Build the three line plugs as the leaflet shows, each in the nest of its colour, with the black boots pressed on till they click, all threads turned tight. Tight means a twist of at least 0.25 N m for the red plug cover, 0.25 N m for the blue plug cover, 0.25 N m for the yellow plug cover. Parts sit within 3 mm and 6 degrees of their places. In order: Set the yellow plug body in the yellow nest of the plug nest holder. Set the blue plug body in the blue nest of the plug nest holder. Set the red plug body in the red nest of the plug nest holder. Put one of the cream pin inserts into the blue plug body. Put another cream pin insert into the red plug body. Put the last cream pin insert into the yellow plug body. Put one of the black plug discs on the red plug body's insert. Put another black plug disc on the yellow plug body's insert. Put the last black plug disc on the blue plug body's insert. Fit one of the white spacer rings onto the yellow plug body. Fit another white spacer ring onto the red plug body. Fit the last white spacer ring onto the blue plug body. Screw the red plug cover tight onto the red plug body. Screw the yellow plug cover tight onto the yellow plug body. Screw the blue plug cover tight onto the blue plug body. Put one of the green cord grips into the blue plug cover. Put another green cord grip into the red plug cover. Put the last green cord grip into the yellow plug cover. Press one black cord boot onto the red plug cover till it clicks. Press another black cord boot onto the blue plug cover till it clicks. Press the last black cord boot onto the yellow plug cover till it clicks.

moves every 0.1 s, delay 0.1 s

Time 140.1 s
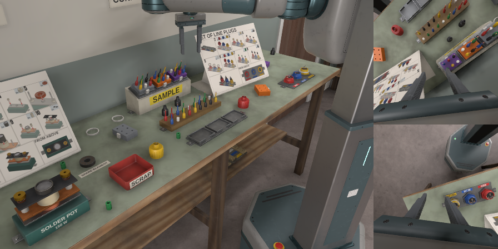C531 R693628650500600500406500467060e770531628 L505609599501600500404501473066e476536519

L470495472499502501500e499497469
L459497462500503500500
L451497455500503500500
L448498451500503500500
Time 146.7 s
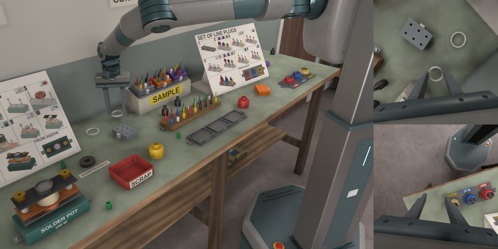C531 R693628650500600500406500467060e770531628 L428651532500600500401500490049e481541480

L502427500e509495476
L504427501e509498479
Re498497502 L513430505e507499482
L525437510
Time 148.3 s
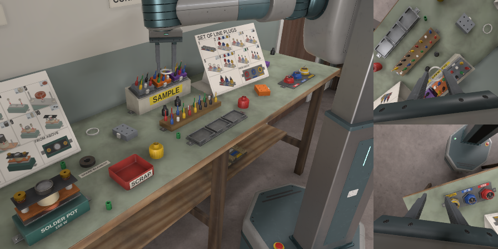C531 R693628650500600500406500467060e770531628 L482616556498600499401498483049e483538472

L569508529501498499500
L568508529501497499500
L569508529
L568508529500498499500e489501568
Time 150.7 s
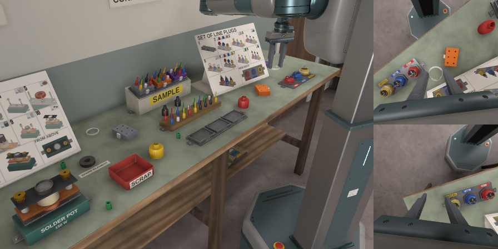C531 R693628650500600500406500467060e770531628 L613632614499600499406499467049e530555601

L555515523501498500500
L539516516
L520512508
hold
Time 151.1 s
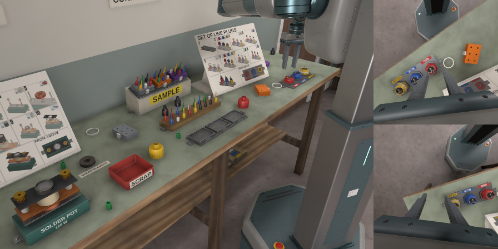C531 R694628650500600500406500467060e770531628 L632637622499600499406499465047e549558609

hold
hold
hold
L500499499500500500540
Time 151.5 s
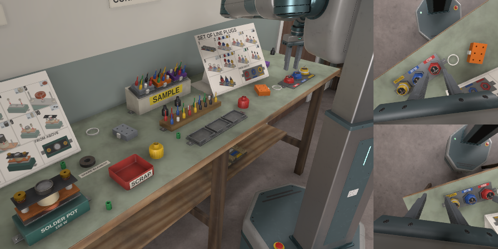C531 R693628650500600500406500467060e770531628 L634638623499600500407499465047e551559609

L500499499500500500540
L499499499500500500539
hold
hold
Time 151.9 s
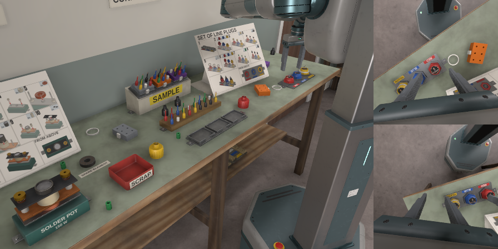C531 R693628650500600500406500467060e770531628 L634638623499600500406499465088e551559610

hold
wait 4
L498500498
hold
hold
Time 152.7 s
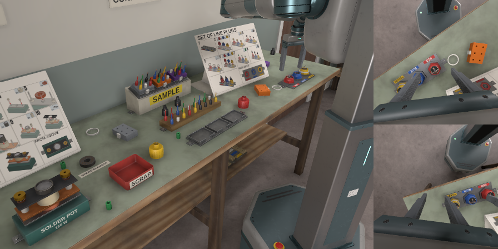C531 R693628650500600500406500467060e770531628 L633638623499600500407499465100e551559609

hold
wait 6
L494500495500501500466
L488501490500503500500
L475504482500507500500
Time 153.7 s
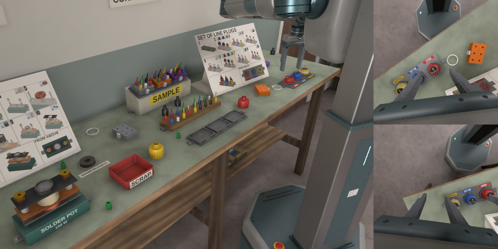C531 R693628650500600500406500467060e770531628 L633639623499600500406499465089e550560609

L465506474500510499500
L458510470500512499500
L459512470500512499500
L470514477500509500500
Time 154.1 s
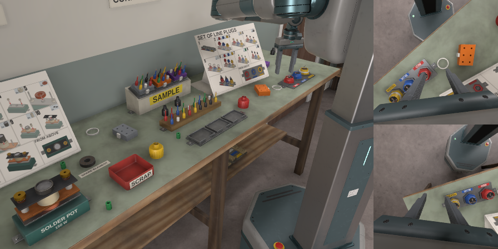C531 R693628650500600500406500467060e770531628 L622641615500600500403500475066e540560605

L483514486e486505491
L493511493
hold
hold
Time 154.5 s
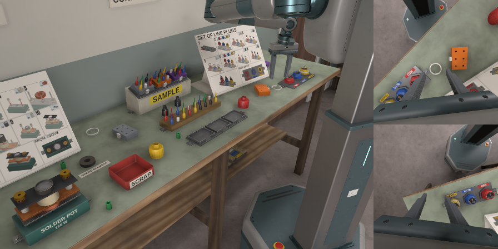C531 R693628650500600500406500467060e770531628 L616645611500600500402500481066e533562601

L498500499
hold
L499499499
hold
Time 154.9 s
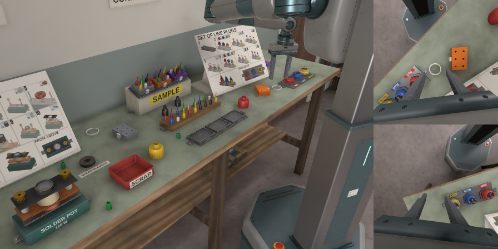C531 R693628650500600500406500467060e770531628 L616646611500600500402500481066e533562601

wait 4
L500503499
L500509499
L500518499
L500526500
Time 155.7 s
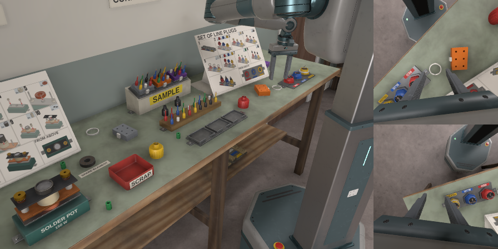C531 R693628650500600500406500467060e770531628 L616646611500600500402500481066e533563601

L501529500
L501527499
L500521499
L500514499
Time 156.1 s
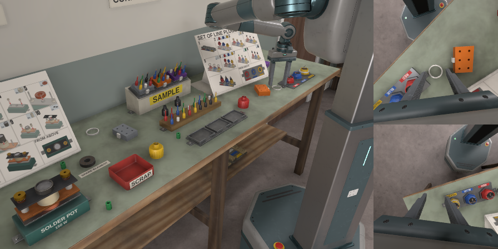C531 R693628650500600500406500467060e770531628 L616654611500600500402500481066e534569599

L500507499
L500506499501500500481
hold
hold
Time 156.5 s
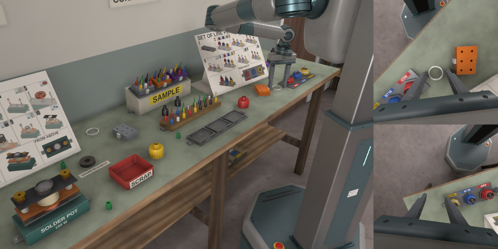C531 R693628650500600500406500467060e770531628 L616658611501600501402501481062e534571599

hold
hold
hold
hold
L497500499
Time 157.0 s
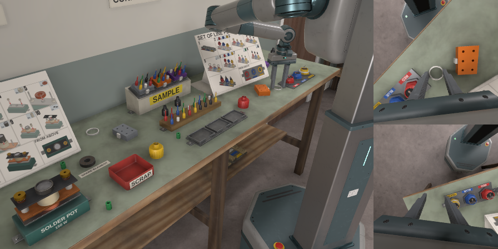C531 R693628650500600500406500467060e770531628 L617658611502600501402502482047e534571599

L497495499499500502519
L498492499499503502500e503491505
L500491499500508501500e503488506
L500489498500516501500
